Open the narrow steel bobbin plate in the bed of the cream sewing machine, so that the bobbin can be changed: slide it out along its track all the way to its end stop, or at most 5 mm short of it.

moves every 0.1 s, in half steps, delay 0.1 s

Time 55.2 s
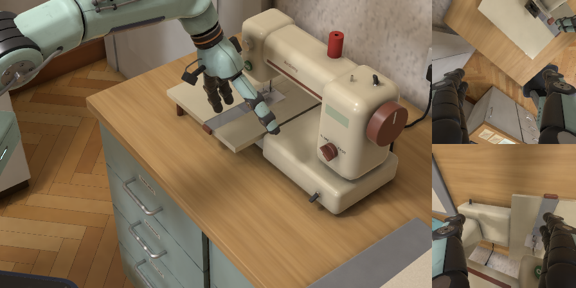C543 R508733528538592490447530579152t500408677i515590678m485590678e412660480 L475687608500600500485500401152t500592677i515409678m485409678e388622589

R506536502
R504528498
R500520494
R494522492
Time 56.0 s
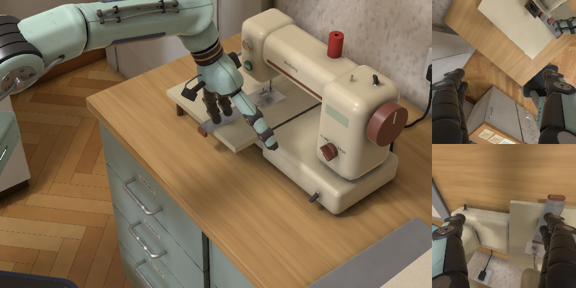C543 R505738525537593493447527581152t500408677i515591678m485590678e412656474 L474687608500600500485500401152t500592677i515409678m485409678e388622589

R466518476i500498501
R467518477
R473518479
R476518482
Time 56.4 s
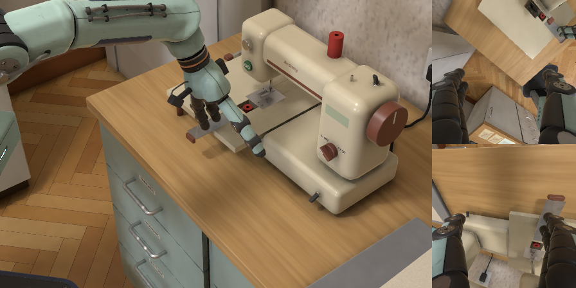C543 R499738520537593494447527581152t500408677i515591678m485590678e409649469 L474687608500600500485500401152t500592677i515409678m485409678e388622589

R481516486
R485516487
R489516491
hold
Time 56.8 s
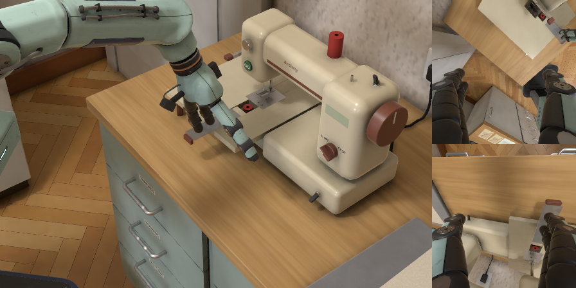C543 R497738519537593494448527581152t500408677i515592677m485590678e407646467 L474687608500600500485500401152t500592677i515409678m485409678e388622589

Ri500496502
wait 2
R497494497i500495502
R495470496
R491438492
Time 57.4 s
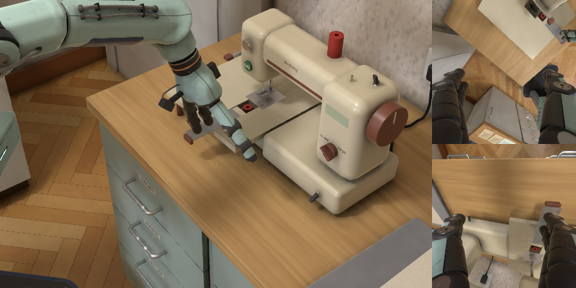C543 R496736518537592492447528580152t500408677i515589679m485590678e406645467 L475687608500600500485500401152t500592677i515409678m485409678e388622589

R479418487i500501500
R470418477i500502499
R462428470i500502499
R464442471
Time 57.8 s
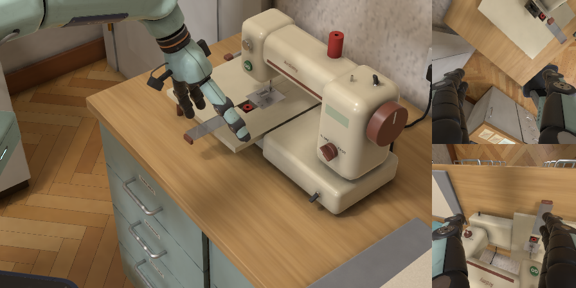C543 R491720514539592491447530579152t500408677i515589679m485590678e399635463 L475687608500600500485500401152t500592677i515409678m485409678e388622589

R468456475
R478472483
R485484490
hold
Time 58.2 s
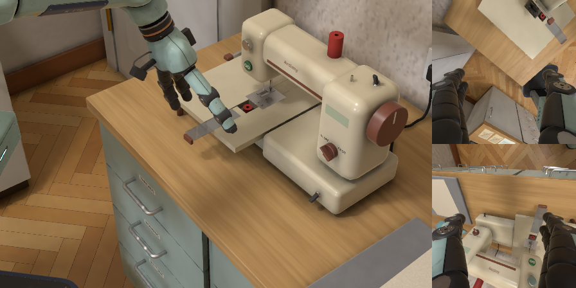C543 R486713510539592491447530579152t500408677i515590678m485590678e394631459 L475687608500600500485500401152t500592677i515409678m485409678e388622589

hold
hold
hold
hold
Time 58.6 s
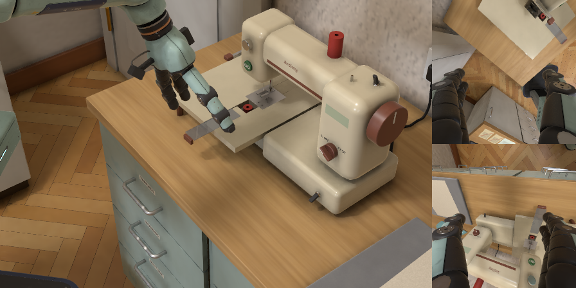C543 R485713510539592491447530579152t500408677i515590678m485590678e394630458 L475687608500600500485500401152t500592677i515409678m485409678e388622589

hold
hold
hold
hold
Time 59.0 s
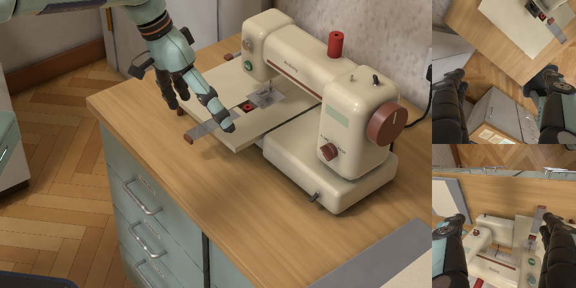C543 R485713510539592491447530579152t500408677i515590678m485590678e394630458 L475687608500600500485500401152t500592677i515409678m485409678e388622589

hold
hold
hold
hold
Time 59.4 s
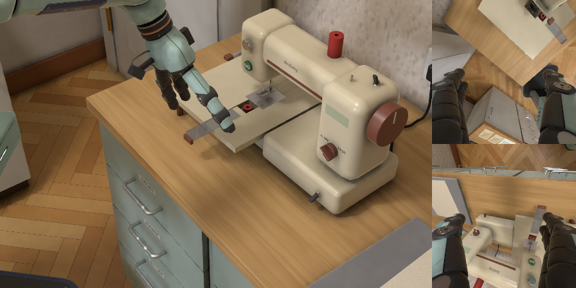C543 R485713510539592491447530579152t500408677i515590678m485590678e394630458 L475687608500600500485500401152t500592677i515409678m485409678e388622589

done
